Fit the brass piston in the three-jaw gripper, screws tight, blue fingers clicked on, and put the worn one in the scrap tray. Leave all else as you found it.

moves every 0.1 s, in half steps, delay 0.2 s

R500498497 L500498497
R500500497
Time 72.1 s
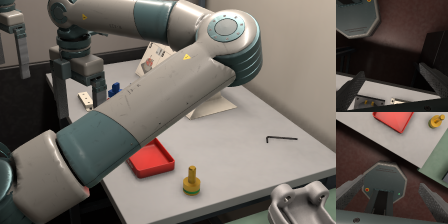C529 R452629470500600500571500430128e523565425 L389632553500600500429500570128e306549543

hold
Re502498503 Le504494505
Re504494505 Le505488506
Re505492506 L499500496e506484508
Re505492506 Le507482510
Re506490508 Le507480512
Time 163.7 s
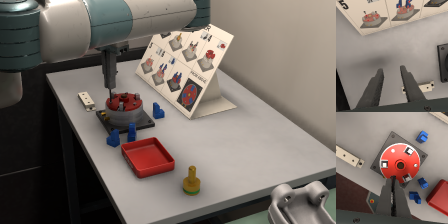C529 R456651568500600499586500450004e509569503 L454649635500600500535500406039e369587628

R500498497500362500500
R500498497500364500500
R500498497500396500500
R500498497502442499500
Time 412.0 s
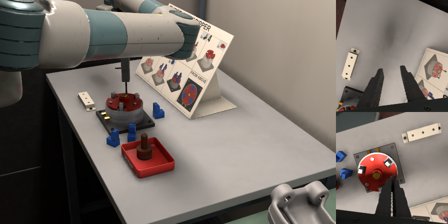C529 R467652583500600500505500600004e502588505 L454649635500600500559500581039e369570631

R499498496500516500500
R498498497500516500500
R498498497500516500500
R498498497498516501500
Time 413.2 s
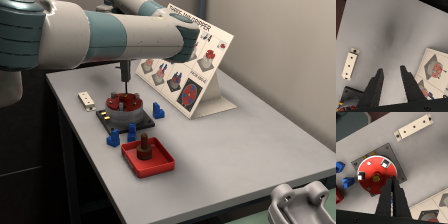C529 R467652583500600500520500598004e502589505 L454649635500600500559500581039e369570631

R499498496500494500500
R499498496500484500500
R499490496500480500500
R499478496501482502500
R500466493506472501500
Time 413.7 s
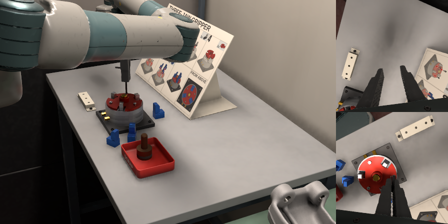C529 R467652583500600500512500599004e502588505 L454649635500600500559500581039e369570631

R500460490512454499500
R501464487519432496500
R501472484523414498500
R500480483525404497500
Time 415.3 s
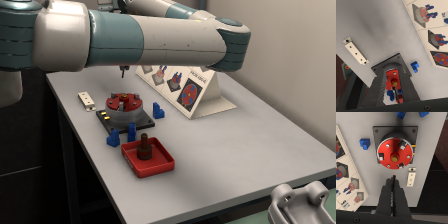C529 R467637574482586547409503459004e528582473 L465634602509594467599488491028e374570631

R498478480545418453500e524482448 L533442382476592446496
R499478481547420449500e524482445 L533442385476590443500
R500478480547422449500e523480444 L530444389477586445500
R498478480546426451500e522478445 L525450405480572453500
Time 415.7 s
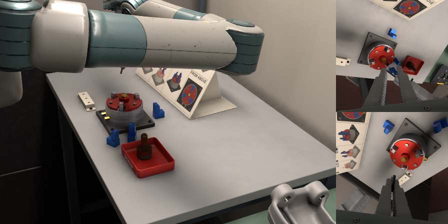C529 R467633571478578559446541427004e533579464 L471624582513584448570455445024e378574630

R498480480545428453500e520472449 L519462427484554465500
R497484482538440460500e515474459 L510476456489532478500
R497486485529456469500e510478470
R496490491517474480500
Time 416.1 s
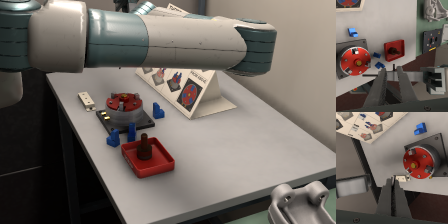C529 R466630568471567568495570429004e536575455 L475617568510576436534436430024e385578628

hold
L499500498500500500500
hold
hold
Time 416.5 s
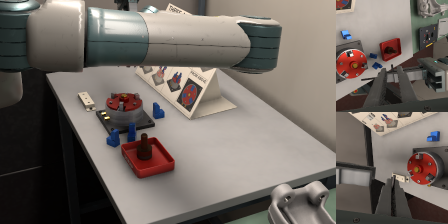C529 R466629567469565570509575435004e537573453 L475616568510575435531435431024e385579628

L502506489
L503516480
L503528470500502500500
L504534465
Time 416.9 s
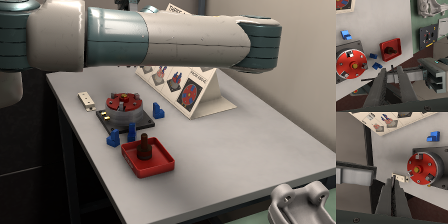C529 R466629567469565570509575435004e537573453 L475618566510575435531435431024e386580627

L504530468
L502520476
L501508487
hold
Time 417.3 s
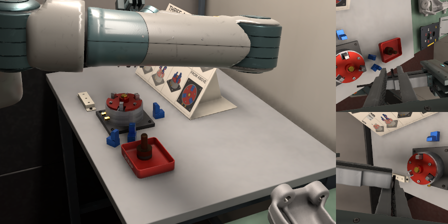C529 R466629567469565570509575435004e537573453 L476623562509575434531435430024e388583626

hold
L499500498500500500476
hold
hold
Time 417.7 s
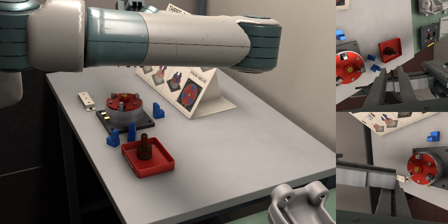C529 R466629567469565570509575435004e537573453 L476624561510575434531435430019e388583626

hold
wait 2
R499498498500500500520
hold
hold
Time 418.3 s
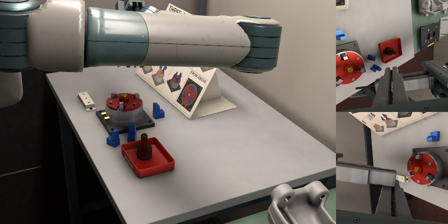C529 R466629567469565570509575435013e537573453 L476624561509575434531435430004e388583626

hold
R502492489
R506482478
R513470461
R519462441496504501503
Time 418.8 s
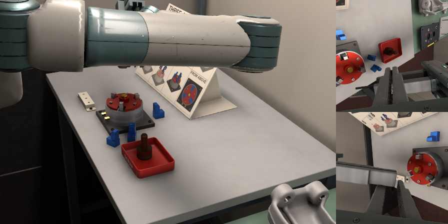C529 R466628566469565570509575434024e537572451 L476624561509575434531435430004e388583626

R517482431483514500507e510458463 L497498500501494504500
R508522433468528501500e501476502 L495498506502484513500e500486503
R494570440451542501504e490498551 L490500517504466526500e490478507
R481604447441552501500e478518595 L485502531503446542500e484470509
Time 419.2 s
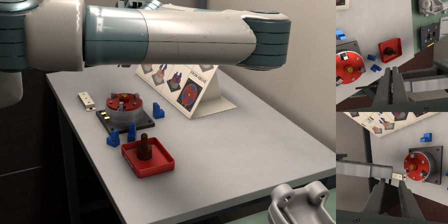C529 R470624557473569567506571430031e539566445 L476624561510575435533436431004e387583626

R474624450433558499504e466528624 L479502540504430554500e481464511
R470630448430560499500e455538632 L476504545505420561500e481460511
R468628446430560499500e447544628 L475502548506416562500e481456511
R467622445434558498500e441550617 L474502546506412562500
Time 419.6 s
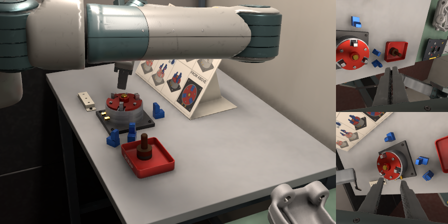C529 R468639548488586549483547413039e536569458 L474624566510578439564448444004e385579628

R471604450443550500500 L474502546506410562500
R476576460457540499500 L476504545506410560500
R486546473472526498503 L476504545507408557500
R492522486 L477504544507406554500
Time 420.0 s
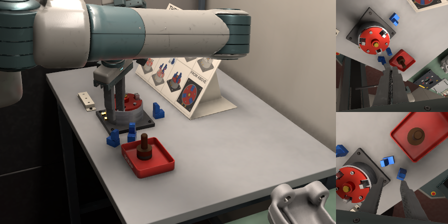C529 R462662540499599513452511413039e527577478 L470625575510584447597481487004e380571630

L476502545509406553500e484466505
L476502545508404551500e485468503
L476502545507404547500e485468503
L476502545507402544500
